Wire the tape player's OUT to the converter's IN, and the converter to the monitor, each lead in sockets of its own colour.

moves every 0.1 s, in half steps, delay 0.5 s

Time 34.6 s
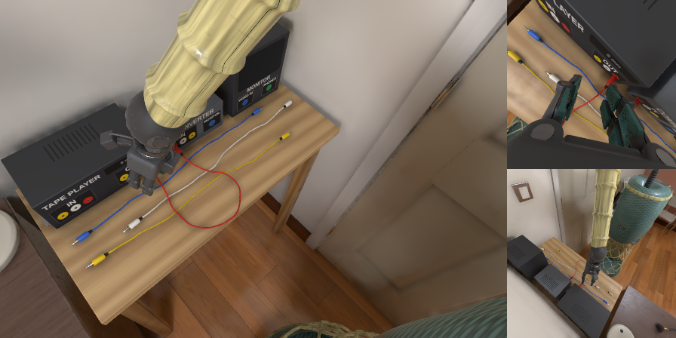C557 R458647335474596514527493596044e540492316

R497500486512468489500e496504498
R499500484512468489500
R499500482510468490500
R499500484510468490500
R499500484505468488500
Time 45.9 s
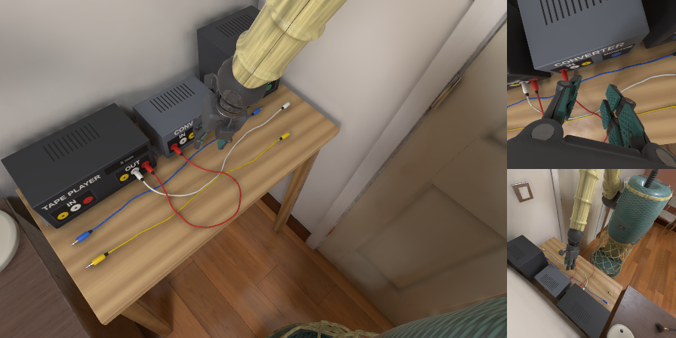C557 R494647369474594521596524512044e554486323

R565500563494534500500
R563502561492534498500e529504531
R563504561490534496500e530508535
R563508563490532494500e524512535
R563514557488532495500
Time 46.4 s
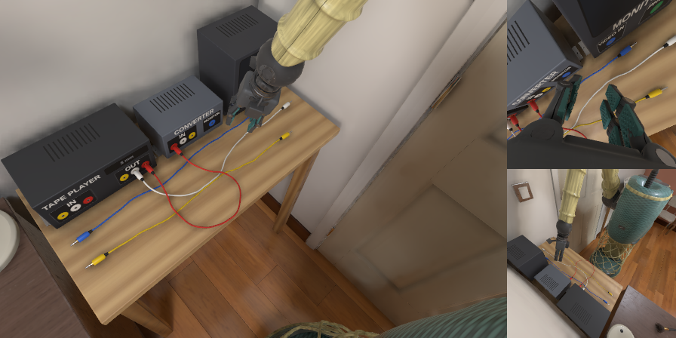C557 R512647386478595524594527480044e564486331

R558518551488530495500
R546520542490524496500
R533520528494518498500
R517514515
R504508506500502498500
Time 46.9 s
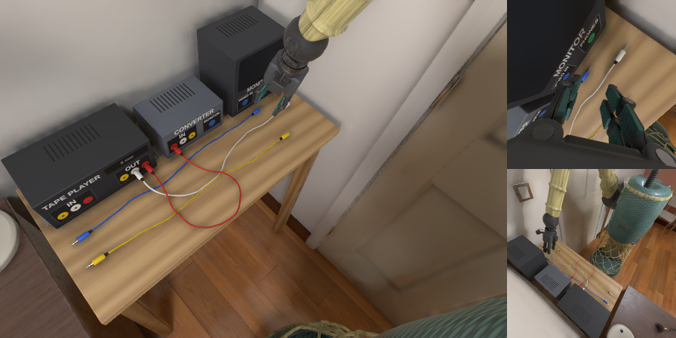C557 R530649402488597520583521449044e573489341

hold
hold
hold
R498506498496502498482
R496514498492504496500
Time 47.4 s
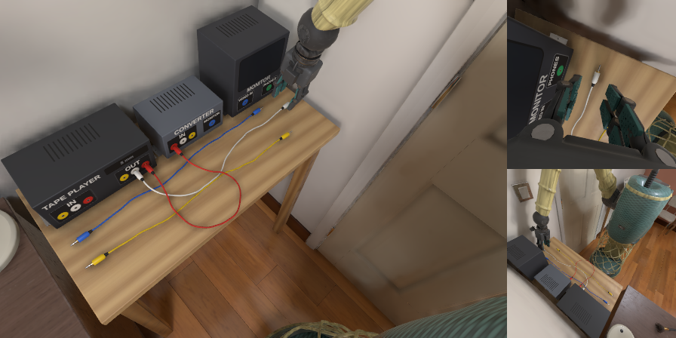C557 R538653409491598516576517437044e574493348

R494528500488504493500
R492538500483506489500
R490538500483506489500
R492534498488504493500
R496526498494502496500
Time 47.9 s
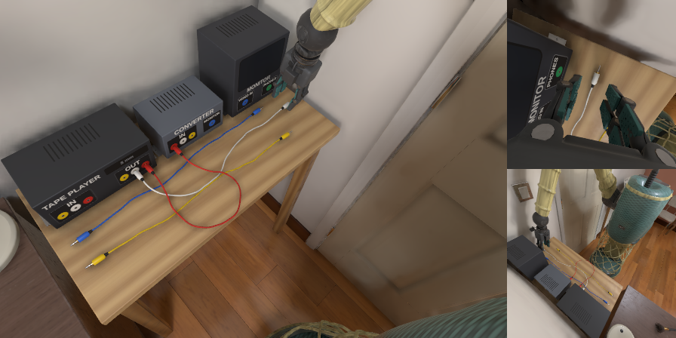C557 R537655409493599514575514436044e573495349

R500520498
R500512498
R500506500
R500506500500500500474
hold
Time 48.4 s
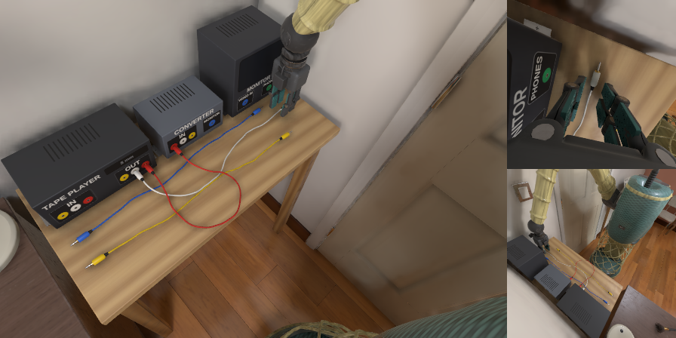C557 R536665409502600500573499432026e566504355

hold
hold
hold
hold
hold
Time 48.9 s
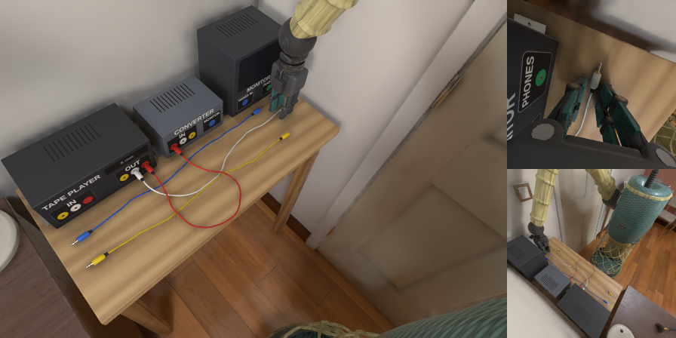C557 R535666409501600500573499432017e566505356

hold
R500496498
R500486498500498500500
R496468492504494502500e517474483
R487452487508490506500
R481446477514484507500
R475448471518478509500
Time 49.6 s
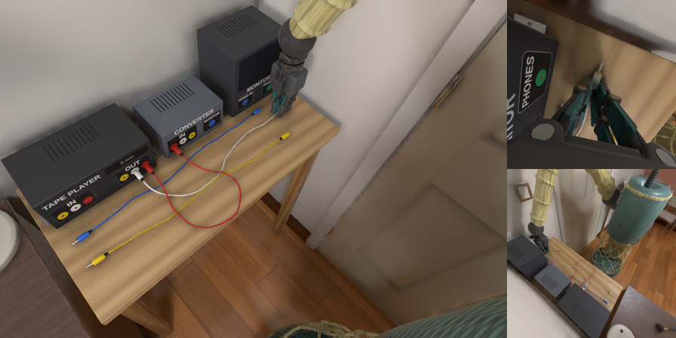C557 R535666409502600501573499432010e566505356

R470458467521474511500
R470468465521474511500
R468478465518474509500
R466486464518470507500
R466494460516470503500
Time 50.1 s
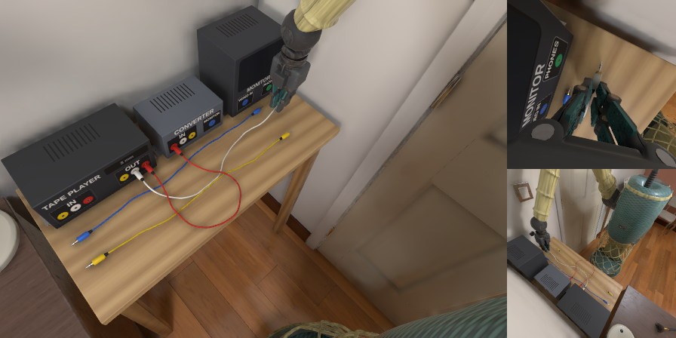C557 R531653404494599512582512444010e570494347

R464498458512468501500
R462498456510466500500
R462500454508466498500
R462500452506468494500
R462500454506466494500
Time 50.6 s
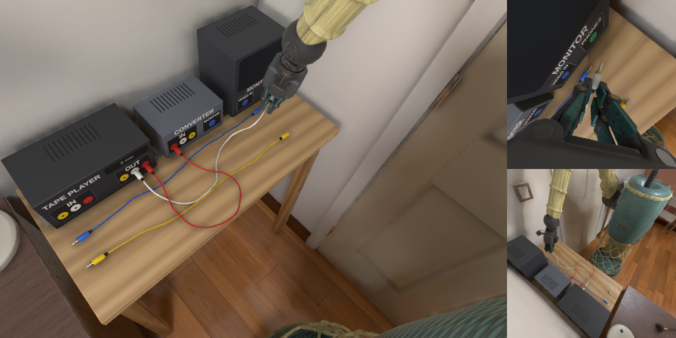C557 R522649394483595525593524471010e567487336

R460500454504464494500
R462500454504466494500
R462500452504466494500
R462498452504466494500
R464498456502466490500
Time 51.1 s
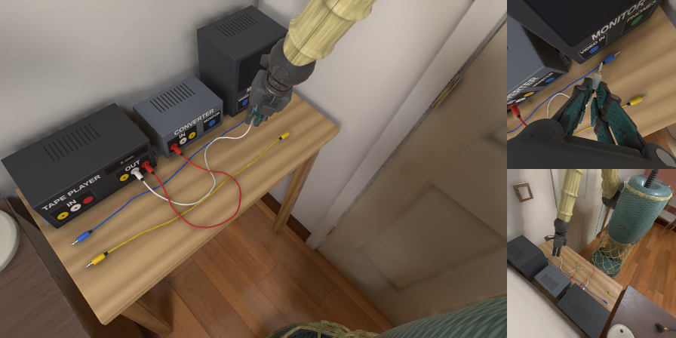C557 R512649383479594526598522501010e560486328

R464500458499468488500
R466504458495470486500
R466506458493470484500e509512532
R468510461491470482500
R472516463489472482500
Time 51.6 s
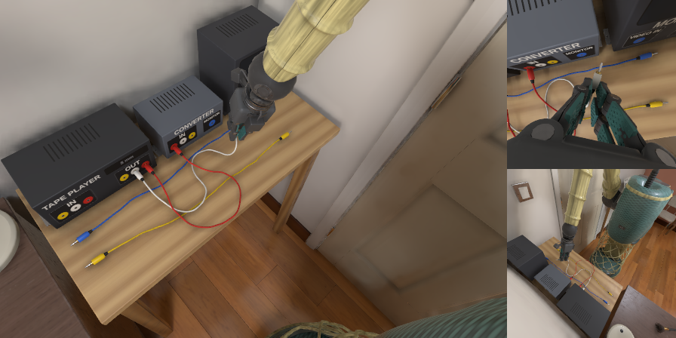C557 R502649370478595522593514533010e556486323

R472522465487474483500
R474526467489476482500
R477528477491480484500
R477528487493486488500
R482522499496492494500
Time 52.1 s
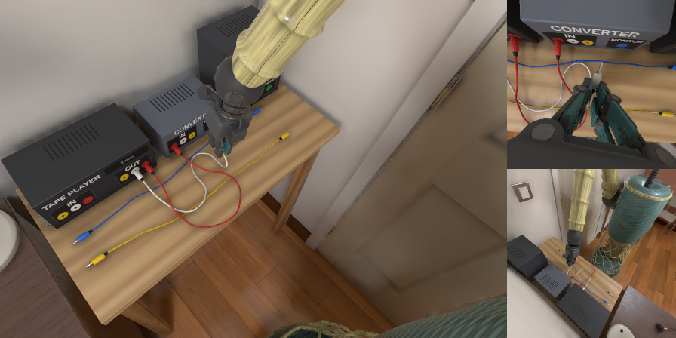C557 R493651359488599510582504558010e556490331

R488514505
R494506504
R498502502
R498500502
hold
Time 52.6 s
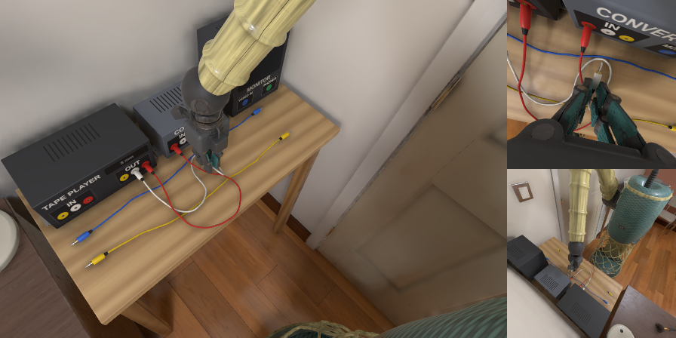C557 R487658354500600502572499570010e551499340

hold
hold
R496498502
R490498508
R483500515498500498500
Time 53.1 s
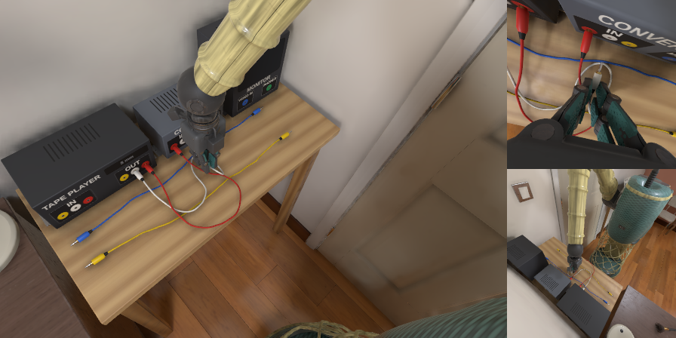C557 R486659355500600502571499570010e550500340

R479500519
R481500519
R483498517
R485498513
R487500513
R487500513
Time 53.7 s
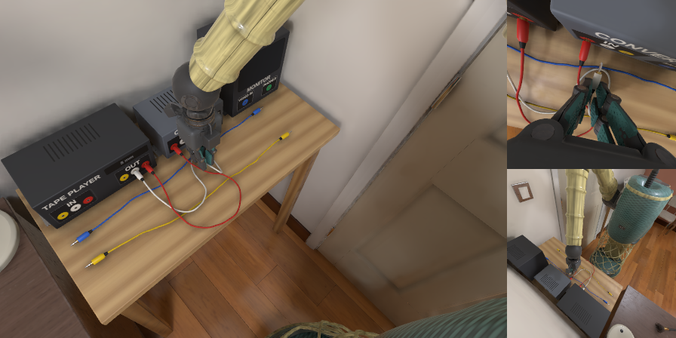C557 R483659358501600501571499570010e550503343

R487498513
R487498513
R487498513
R485500515
R485500515502500504500
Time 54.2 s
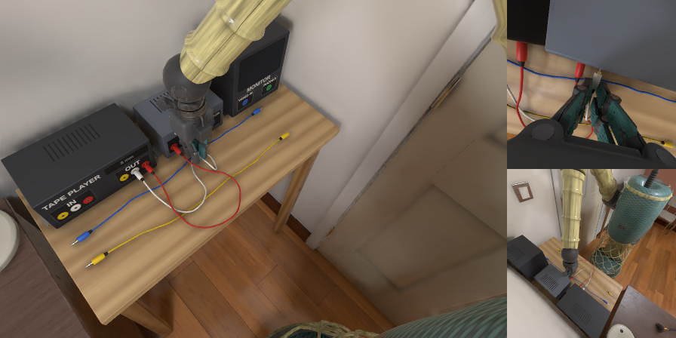C557 R479659362501600501571499570010e549505345

hold
hold
R490498510
R488498511
R489498513
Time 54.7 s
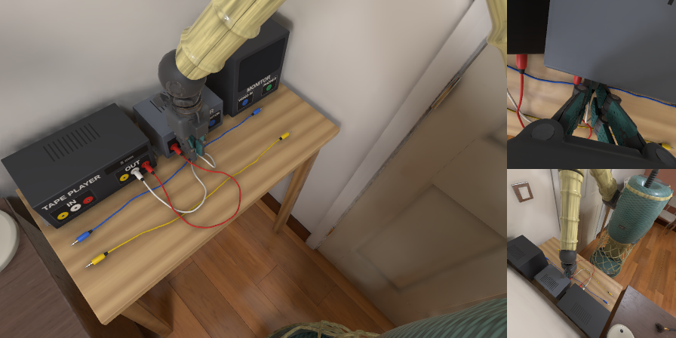C557 R478659363502600500572499570010e549507346

hold
R487498513
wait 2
R492498506e504498500
R498500500502500504510
R498500498502500504506
hold
R500498498
R502496500
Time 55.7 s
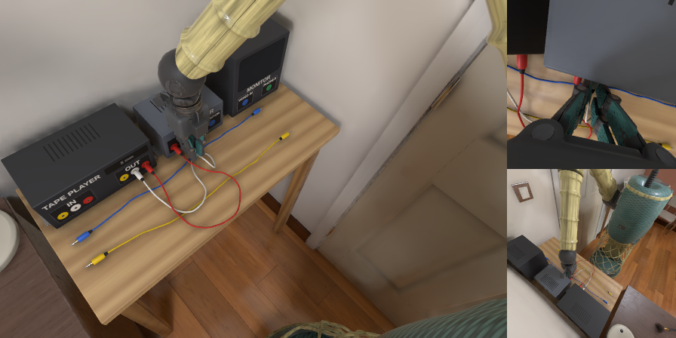C557 R478659363502600500572499570010e549507347

R502490498
R502480496
R499468488504494504500
R495462478506488508500
R490466466509482512500
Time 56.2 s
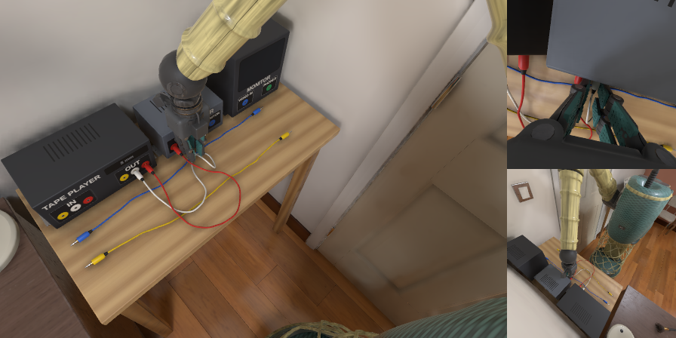C557 R477658363500600501572500570016e550506346

R484472461511476516528
R480480457513472515500
R476484457513470515500
R474490457513470513500
R474496455513470511500
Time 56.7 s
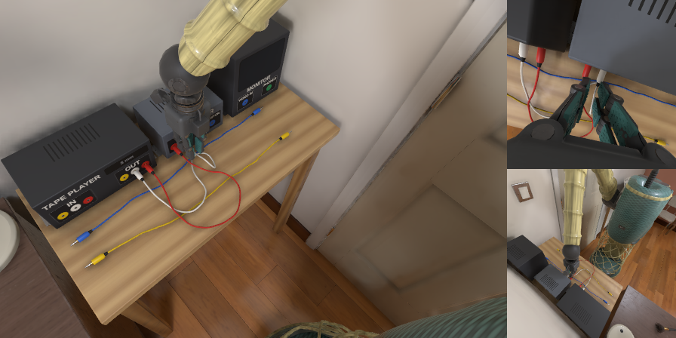C557 R476651359494600505566500575016e553499341

R470498453512468507500
R468498451510466504500
R470498453508466502500
R470500453508464500500e490504494
R470500451508464498500e490506498
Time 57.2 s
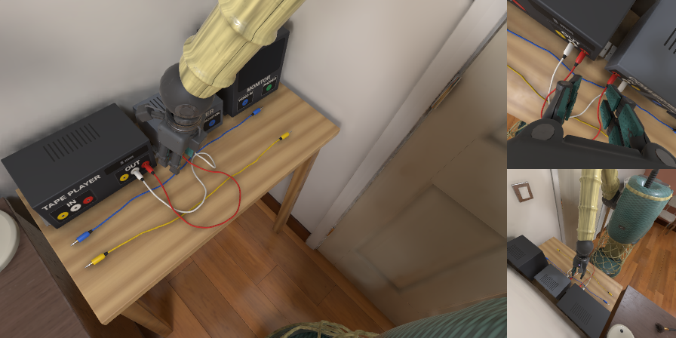C557 R470647347478597513542498591044e549492326

R470500449506466498500e488506497
R472500449506466498500e486506495
R474500447506466498500e486506497
R474500447508466498500e488508499
R472500447508464496500e488512505
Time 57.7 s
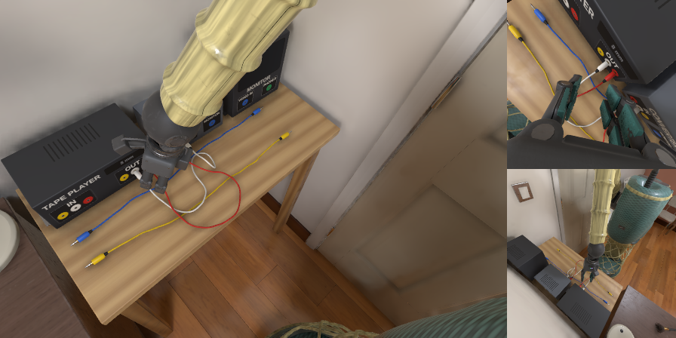C557 R461647334473596513510490599044e543492320

R472500447506464496500
R472500447504464494500
R474504449504466492500
R474508451504466492500
R474516451502468492500
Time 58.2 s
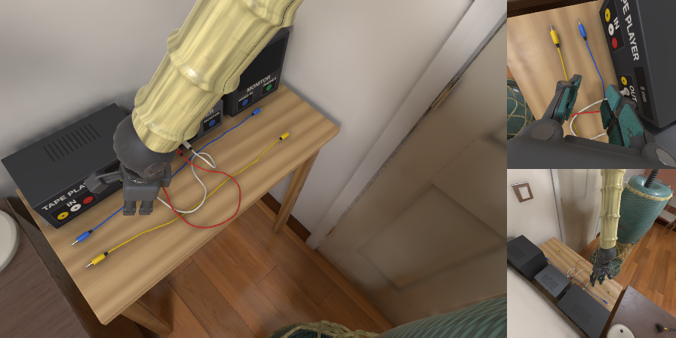C557 R454647320473596510477483596044e539494319

R476520455502470490500
R480522465502476492500
R487520477502484496500
R493514486500492498500
R498508494
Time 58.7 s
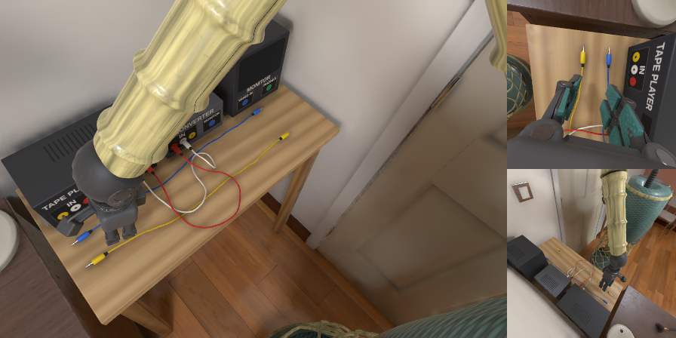C557 R446649306477597505446483583044e535502325

hold
R500500500500500500500
hold
hold
R498506500500500496481
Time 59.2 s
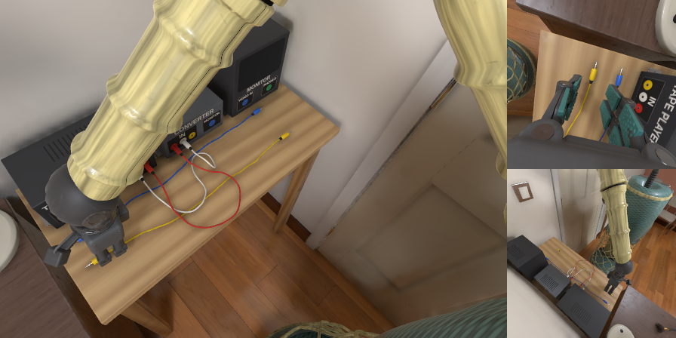C557 R443654300481598503435485575044e530508328

R496514500498500492500e491530526
R492528502495500484500
R490538504495502478500
R492542502495502480500
R494536498497500486500
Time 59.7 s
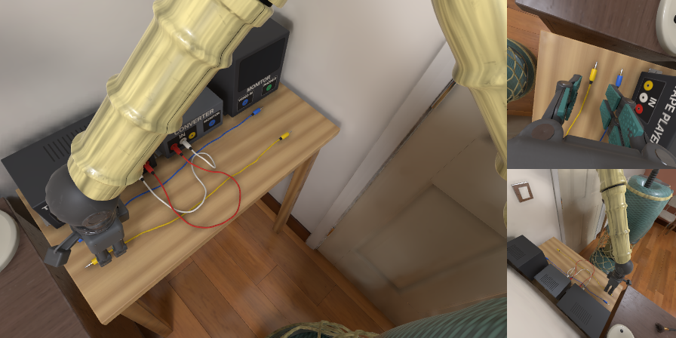C557 R443654300483599503435486575032e529509328

R498528498498500492500
R500520500
R500512502
R500506500
R500506500500500500475
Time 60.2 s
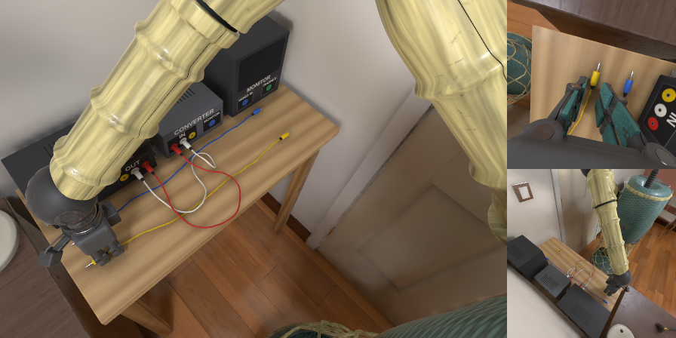C557 R441663301498600499434499575025e523523336

hold
hold
hold
R502504498
hold
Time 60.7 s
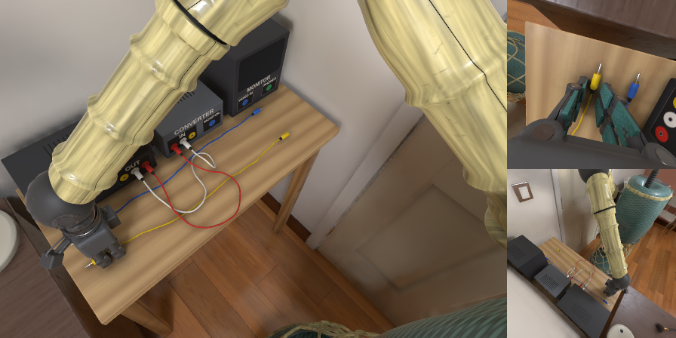C557 R440666301500600499434500575016e521525336

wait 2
R502496498
R502484498
R502466502496506504500
R504452504490512508500
R506448510485516515500e554476544
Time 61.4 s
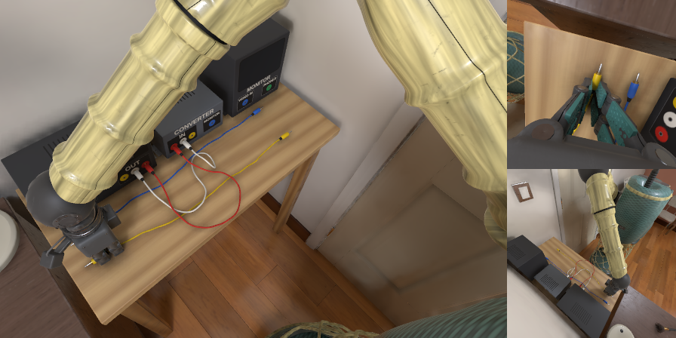C557 R441666301499600499434500575010e521525336

R507452512483520517500e562480551
R509460512481524519500e560480545
R509468512481526519500
R509476514483526519500
R509486516485528517500
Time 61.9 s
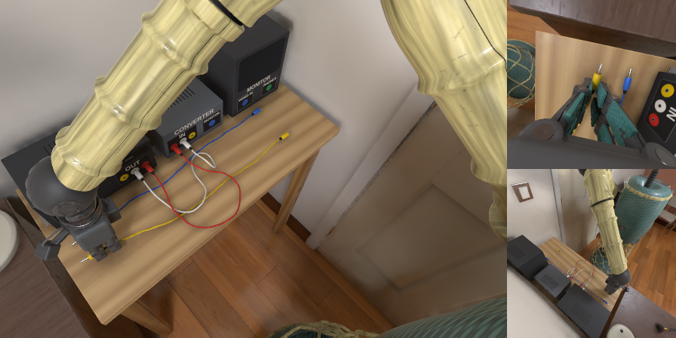C557 R442656302491599492442502581010e529520341

R511494518489530515500
R513498517490532510500
R513498517492534506500
R513500519496536502500
R515500519498534500500
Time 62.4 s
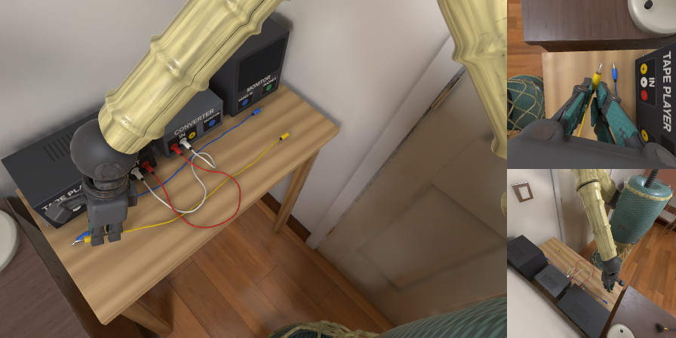C557 R444649305472594481461507592010e543514348

R515498521498536498500
R515500521498536498500
R513500521498534498500
R513500519498534498500
R515500519498536496500
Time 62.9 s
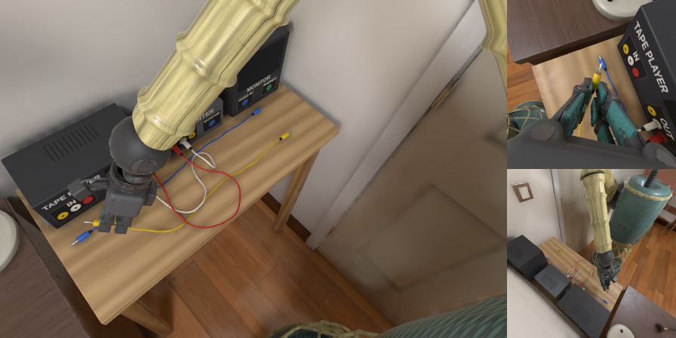C557 R447649310461591486492511599010e543503337

R517500519498534492500
R515500517497532488500
R513502517497532484500
R513506515495530480500
R513512515495528476500e488512507
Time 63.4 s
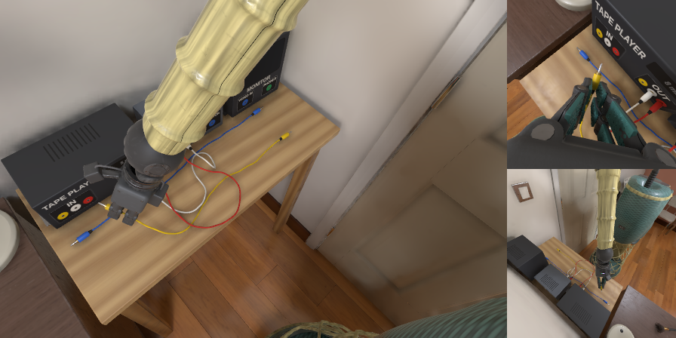C557 R452649316461592497526514596010e539494319

R513516515495526474500
R513520513495524474500
R510524510493522476500
R505526512493520480500
R501528516495514484500
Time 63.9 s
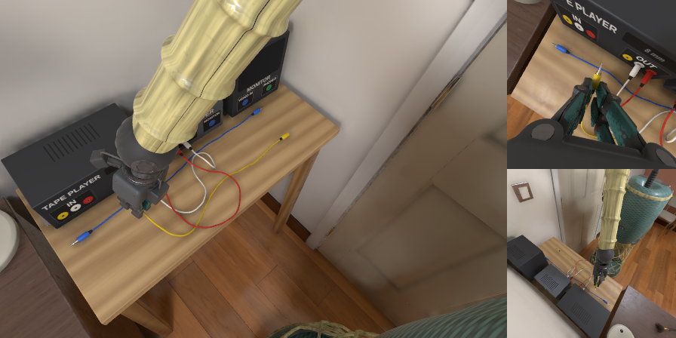C557 R455650321476597504554510583010e536494314

R497524514498508490500
R492516510
R492506506
R496500504
hold
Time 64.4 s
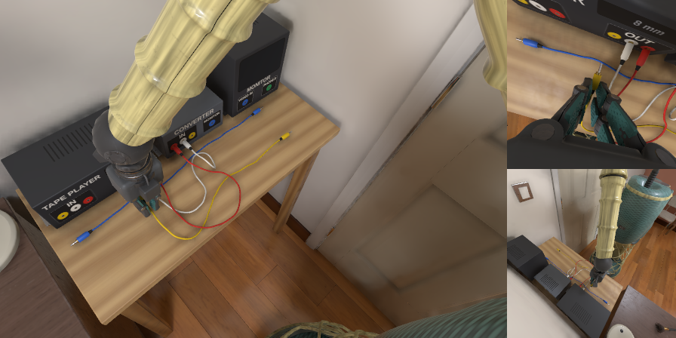C557 R457657325497600500571502571010e530502318

hold
hold
R494500502
R488500509
R483500515502500498500
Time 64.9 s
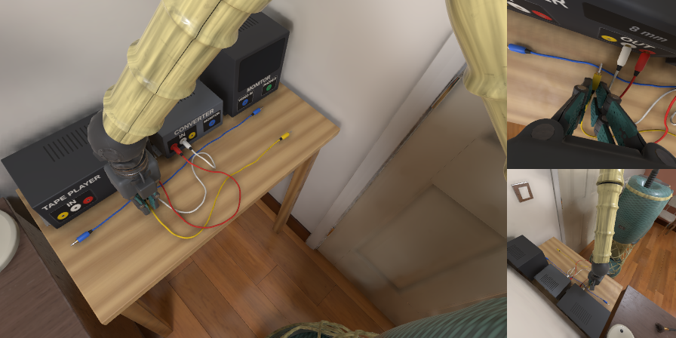C557 R456659327499600500571501570010e528504320

R479500519
R479500519502502500500
R481500519
R485498517
R487498513
R489500513
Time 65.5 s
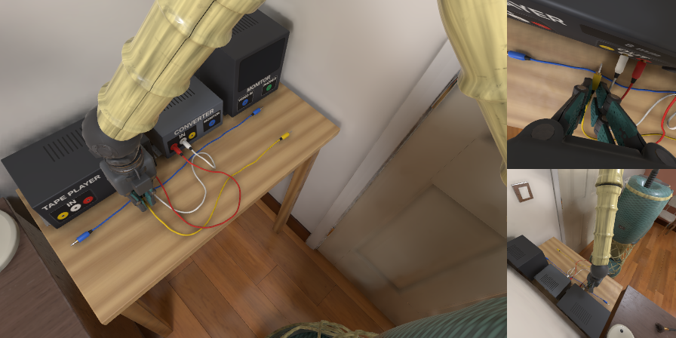C557 R453659330500600501571500570010e527506320

R487500513
R487500515
R485500517
R483500517
hold
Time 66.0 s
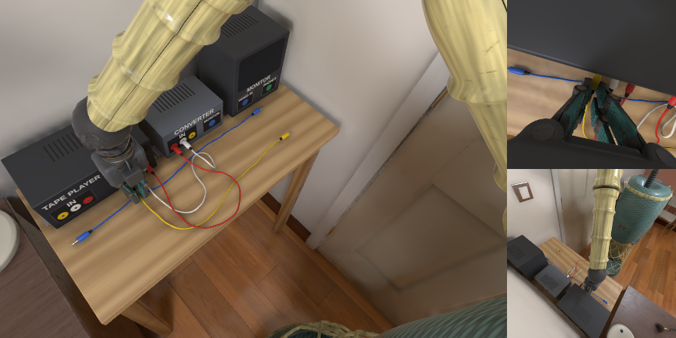C557 R449659334500600501572499569010e525509322

R487500513
hold
hold
R492500504
R498500500502500504510
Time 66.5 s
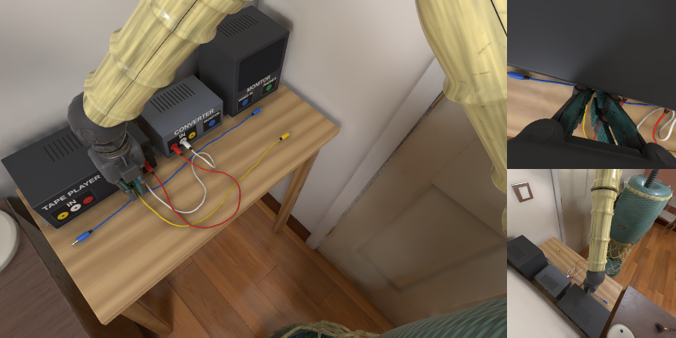C557 R448659335501600501572499569010e525510323

R498500498502500502506
hold
R502498498
R502496500
R502490500
R504480498500500502500
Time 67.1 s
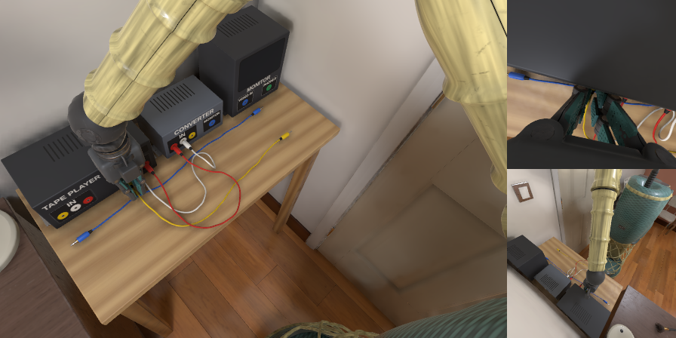C557 R447659335500600501572499569020e525510323

R512468501498504506500
R524462507495510512500
R537466516493516518500
R545474522491520524528
R549480526491524526500
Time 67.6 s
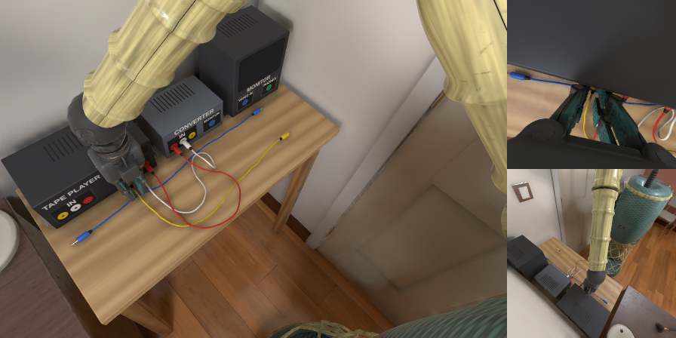C557 R448657334499600501572499569016e526508322

R553484528493526524500
R555488529495526522500
R558494531497528520500
R562498533499530516500
R566500535499532512500
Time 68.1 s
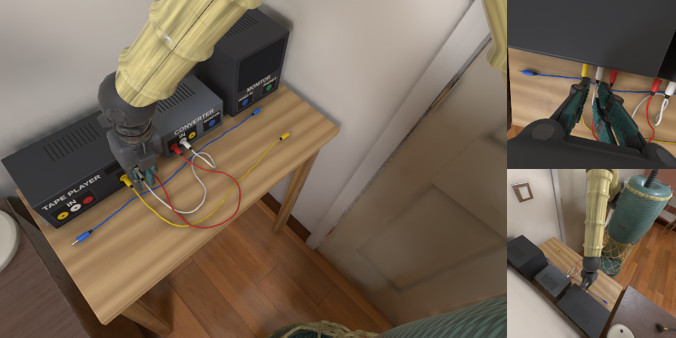C557 R456649338483599497580515559024e543498330

R570498539500534508500
R574500539500536502500
R574500539500536500500
R574500539502536498500
R576500539502536496500
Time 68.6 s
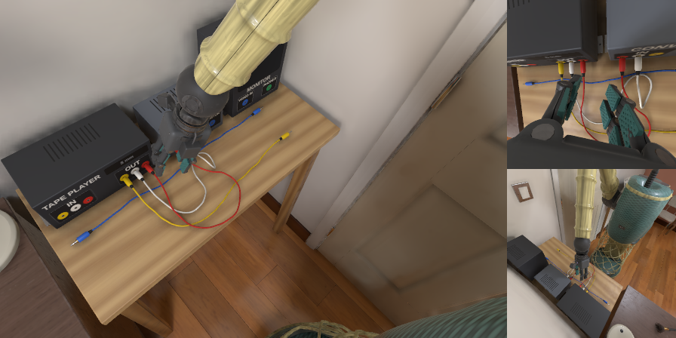C557 R472647347464593501588533535044e557491333

R576500539500536496500
R576500539500536494500
R574500539500534492500
R572500537498534492500
R570500537496536490500
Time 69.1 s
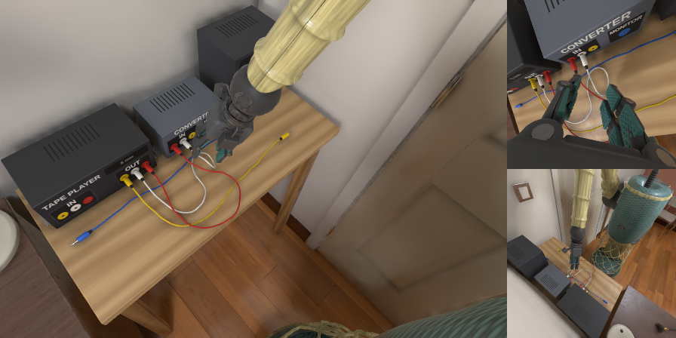C557 R495647359465593515594535501044e561485327

R572506537491536488500
R570510535489532488500
R568514533486530491500
R566518533484530493500e518512537
R551520528486524495500e516514539
